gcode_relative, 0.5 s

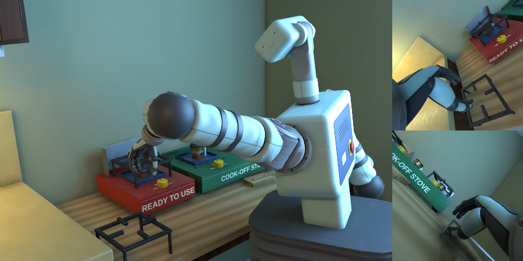R 154 -591 35, 76 -21 -62, 59 -16 79, 30, tips 12 18 105, 20 60 105, 6 61 105. L 440 222 263, 0 0 -100, -99 17 0, 50, tips 13 -8 104, 20 -71 105, 6 -71 106. Base. Camera -240 1209 724, 44 -85 -28, -89 -45 -4

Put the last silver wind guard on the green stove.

T1 G91 G1 X-15.0 Y-10.4 Z-0.1 A-0.1 B0.2 C-5.5 S31.1
T1 M100 (thumb) 0.7 -0.3 -0.1
T2 G91 G1 X0.0 Y0.0 Z0.0 A0.0 B0.0 C0.0 S50.1
